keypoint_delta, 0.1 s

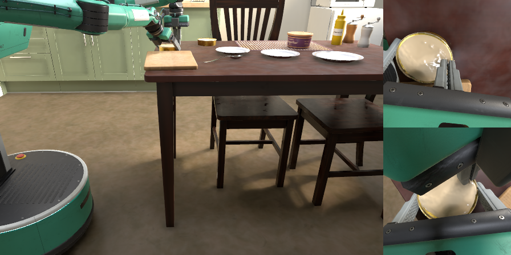R -109 251 1427, 36 71 61, 86 0 -51, 100. L -66 228 1428, 3 100 0, 99 -3 -12, 3. Camera 1021, 0 43 90, 100 0 0

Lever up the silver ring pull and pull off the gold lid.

R500500500508501496491501506 L500500500504500500495500501
